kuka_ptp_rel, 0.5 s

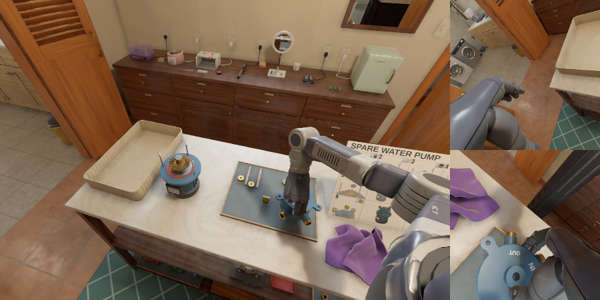R joints 52 69 -96 65 86 -99 -140, 427 -334 112, 16 -15 -98, -91 37 -20, 61, tips 15 12 124, 24 89 126, 5 87 125, -10 43 56, -22 42 51. L joints 95 86 -59 113 76 -90 33, 380 442 406, 0 0 -100, -94 -35 0, 96, tips 15 12 123, 21 -106 124, 4 -106 125, -13 -107 122, -28 -104 102. Torso joints 735. Base. Head -12 45. Camera 97 0 744, 70 -15 -70, -21 -98 1

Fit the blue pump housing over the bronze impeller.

R: PTP_REL {A1 -0.76, A2 0.88, A3 0.63, A4 0.76, A5 0.42, A6 -1.26, A7 1.03}
R: GRIP(46.1)
R: SET_thumb({thumb_x -0.9, thumb_y -0.2, thumb_z 0.8})
L: PTP_REL {A1 -0.01, A2 -0.02, A3 -0.03, A4 -0.11, A5 -0.01, A6 0.04, A7 -0.10}
